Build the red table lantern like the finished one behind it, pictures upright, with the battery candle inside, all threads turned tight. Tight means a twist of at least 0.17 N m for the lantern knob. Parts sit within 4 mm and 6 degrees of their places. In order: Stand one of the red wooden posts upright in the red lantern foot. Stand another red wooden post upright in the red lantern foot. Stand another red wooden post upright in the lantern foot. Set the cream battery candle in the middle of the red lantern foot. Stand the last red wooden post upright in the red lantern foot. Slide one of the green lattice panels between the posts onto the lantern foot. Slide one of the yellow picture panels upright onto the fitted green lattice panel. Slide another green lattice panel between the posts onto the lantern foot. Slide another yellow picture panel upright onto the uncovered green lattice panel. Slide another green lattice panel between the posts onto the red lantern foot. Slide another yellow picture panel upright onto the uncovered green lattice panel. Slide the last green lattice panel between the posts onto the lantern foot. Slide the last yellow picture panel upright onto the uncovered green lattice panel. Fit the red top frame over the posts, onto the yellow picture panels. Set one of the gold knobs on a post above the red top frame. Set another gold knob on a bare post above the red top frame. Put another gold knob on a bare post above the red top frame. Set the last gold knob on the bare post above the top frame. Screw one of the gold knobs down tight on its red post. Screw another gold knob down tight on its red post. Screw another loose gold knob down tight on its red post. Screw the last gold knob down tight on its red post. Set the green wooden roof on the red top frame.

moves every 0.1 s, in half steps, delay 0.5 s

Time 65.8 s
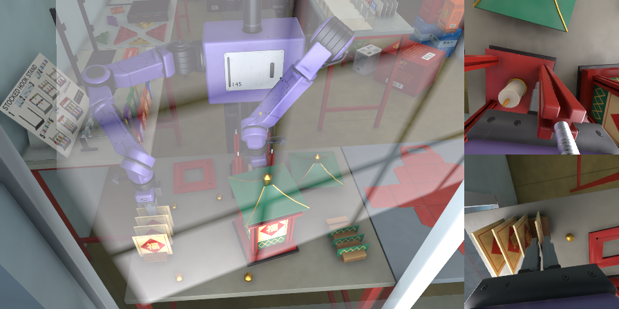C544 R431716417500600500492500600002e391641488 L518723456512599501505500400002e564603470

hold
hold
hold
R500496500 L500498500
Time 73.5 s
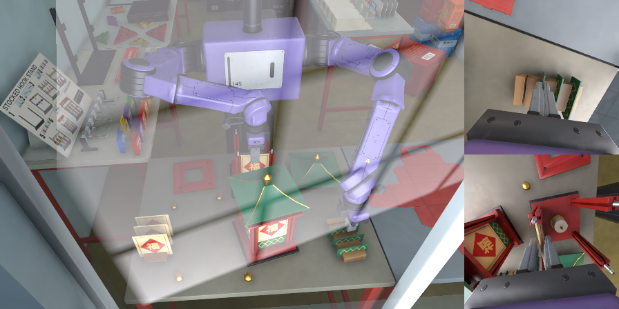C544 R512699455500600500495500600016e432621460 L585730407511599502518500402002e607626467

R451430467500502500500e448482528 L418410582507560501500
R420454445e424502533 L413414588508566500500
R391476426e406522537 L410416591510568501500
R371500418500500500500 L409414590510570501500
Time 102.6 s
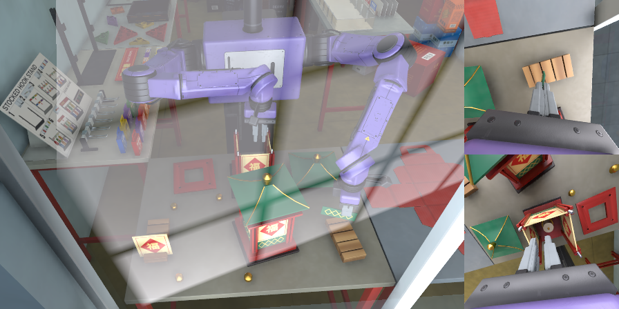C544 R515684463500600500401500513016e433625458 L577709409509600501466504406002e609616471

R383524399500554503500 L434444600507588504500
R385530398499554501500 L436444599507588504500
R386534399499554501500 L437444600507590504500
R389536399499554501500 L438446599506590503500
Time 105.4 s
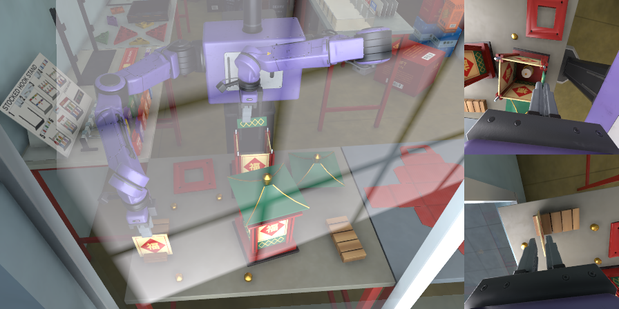C544 R433705391500600500493500600020e406639470 L506680482493600499495500600002e591608468

L499514501501500499500
L499524501
L500528500
L500528500e494518489
L500526500
L499518501
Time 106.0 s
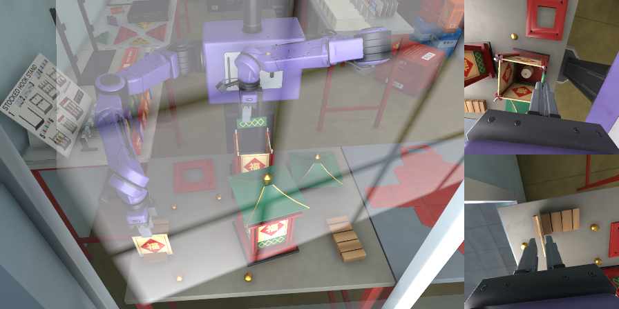C544 R433705391500600500493500600020e406639470 L506680483493600499495500600002e591608468

L497512500
L499510501500500503500
L500510500499500504500
hold
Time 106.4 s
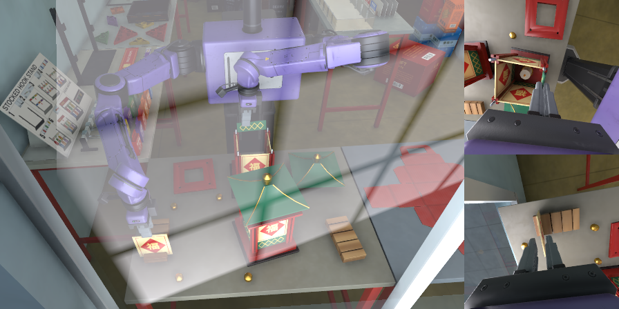C544 R433705391500600500492500600020e406639470 L506684483494600500495500600002e590610467

hold
hold
hold
R500508500 L500512500500500503500
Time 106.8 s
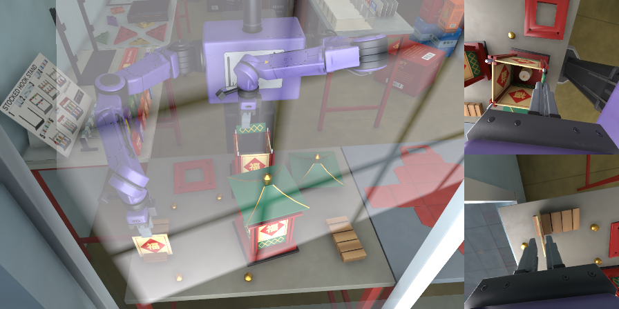C544 R433705391500600500493500600020e406639470 L505687483493600500495500600002e589612466

R501520499 L503526500500500506500
R503538500 L504550501
R503552500 L503570500
R501552499e503526497 L501588501500500503500e490552479
R500542500 L500598500e485558478
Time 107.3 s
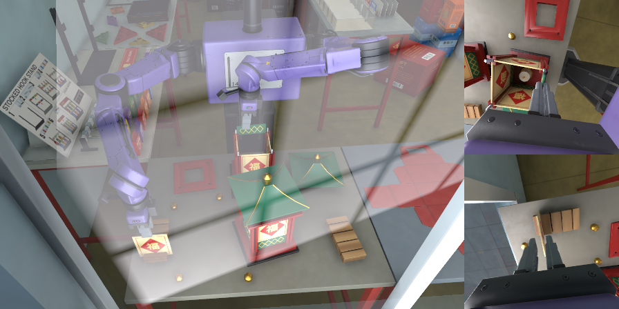C544 R433705391500600500492500600020e406639470 L505687483492600499495500600002e590613466

R500526500 L499602501e485564478
L501602501e478562482
L501598501e478560485
R500500500500500500480 L501592501e479556488
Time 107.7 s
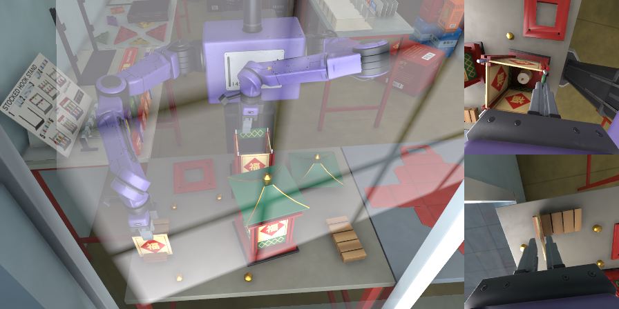C544 R434710391500600500492500600020e407640469 L506694483489599500495500600002e590616464

L500574500e487548490
L500554500
L500530500
L501514501500500500514
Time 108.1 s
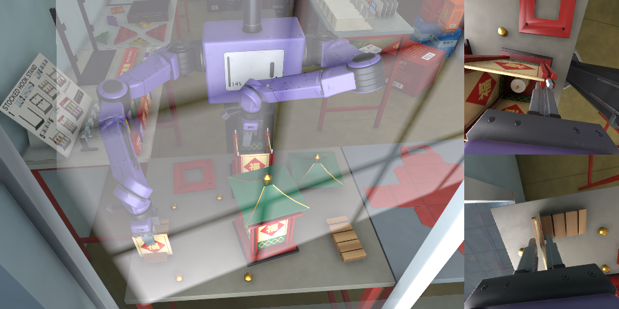C544 R434715391500600500493500600020e407643469 L506709483489599500495500600002e588626461

hold
hold
hold
R500498500 L500500500
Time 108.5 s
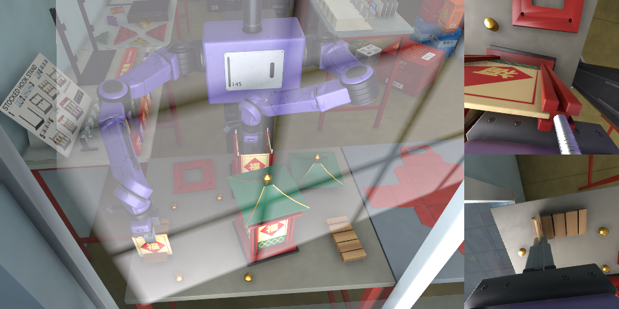C544 R434716391500600500493500600002e407643469 L506722483489599500495500600002e585634459

R500486500
R500472500 L500498500
R503450503499498499500 L500486500
R509434508499494499500 L500468500
R522424526500478500500 L500438500
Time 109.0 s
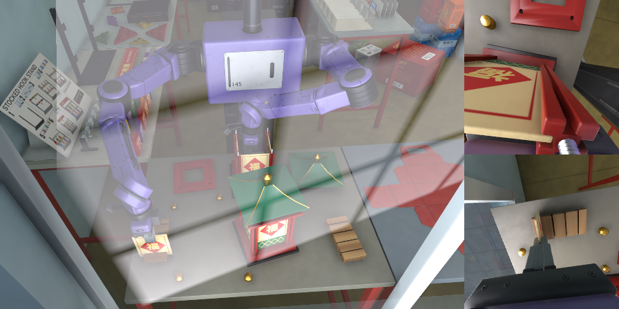C544 R434716391500600500493500600002e407644469 L506724483489599500495500600016e585635459

R539420546500460503500 L500410500e519444512
R557424568500442503500 L500388500e522432518
R570430583500428503500 L500376503e526430522
R577436593501420501500 L500376503e523430525
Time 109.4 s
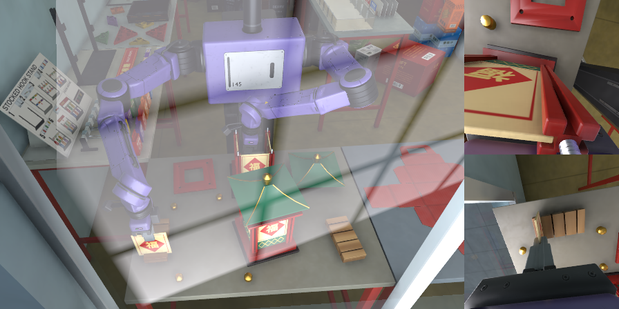C544 R433712391500600500492500600002e407642469 L506724483489599500495500600016e585635459

R580440596503416503500 L501380501e525436526
R580440596504414501500 L506400497500496500500e523448525
R580440596504412501500 L515422490501492499500
R581440594504412501500e493486510 L538444475503478497500
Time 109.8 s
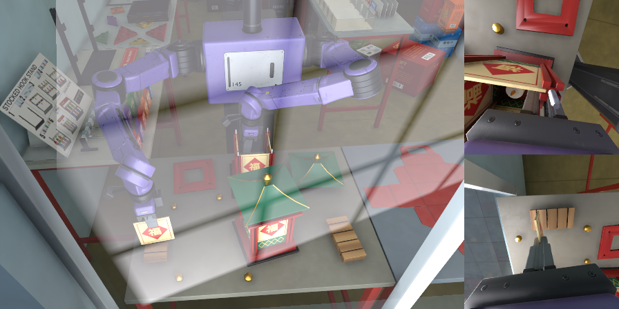C544 R438700396499600499476501597002e403637473 L506712483488599500495500600016e587627461

R580438593503410503500e499486504 L563458458504464496500
R580438593503410503500 L589470439507446496500
R578436592503410503500 L609478427507436496500
R578434592504410501500 L621490422507428496500
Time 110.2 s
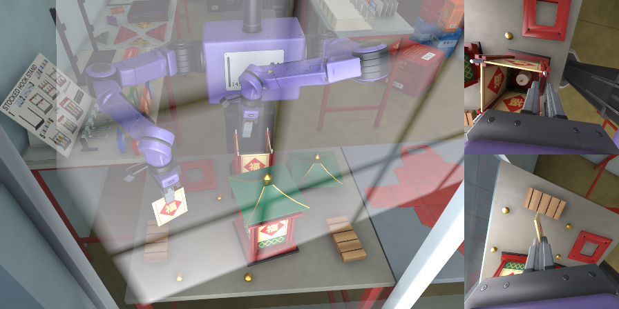C544 R450691411498600499437500578002e399633477 L506693483488599499495500600016e591617465

R580434590504410501500 L626500421506426494500
R578434589504410501500e529470478 L626512418506424494500e593518562
R578438589506408503500e536470474 L624524417506424494500e582528556
R580442590506408503500e543472469 L624534414504426493500e569532549
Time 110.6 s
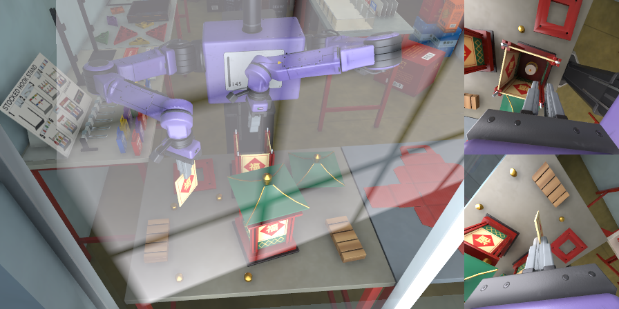C544 R462681425497600499409498541002e398631479 L513685477490599499479499598016e601612469

R583450590506406503500 L623542412504428493500e556532543
R584456592504404501500 L623544410503428491500e546530536
R583466593504404501500 L620544413503430491500e537528530
R581476594506402500500 L614542418503434491500e527524523
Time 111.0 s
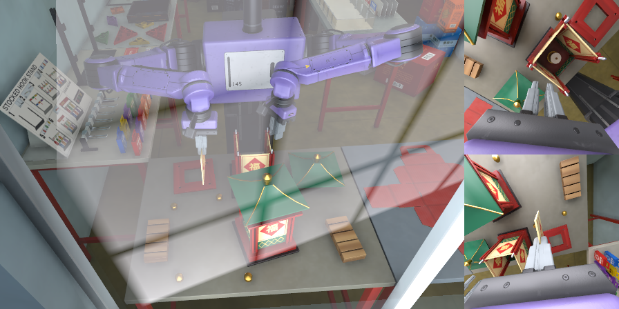C544 R474671439497600499400496494002e401626477 L532684465492600499443496582016e618613479

R583486596507402501500 L604538426501440493500e523522519
R581496597507402501500 L584530442500452494500
R581502597506404500500 L560522458500466494500
R574510590507412498500 L533514477498480496500
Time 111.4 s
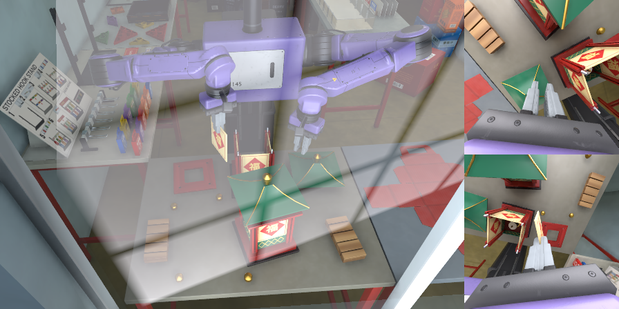C544 R487662453495600499416495446002e408621472 L551689452495600500416496554016e628618487

R565516579506422497500 L515506490
R547522558504442498500
R531526538503464497500e548532479
R515524519501482499500e524528487
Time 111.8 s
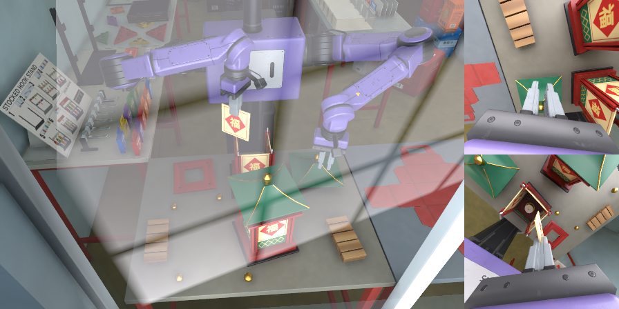C544 R499659468494600499454497411002e420619465 L567695440498600500403498523016e632621491

R506520508e511526491
R501512501e504514496
hold
hold
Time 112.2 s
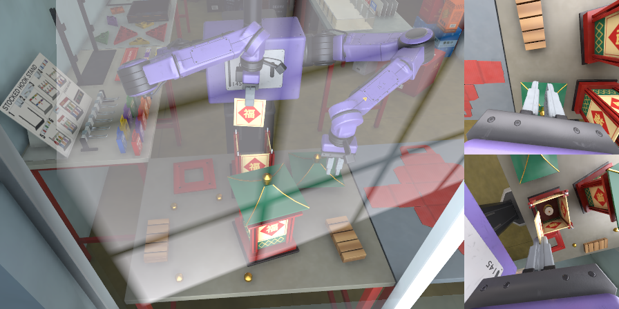C544 R510661481495600499497499400002e433622459 L572697437500600500401500515016e633622491

hold
hold
hold
hold
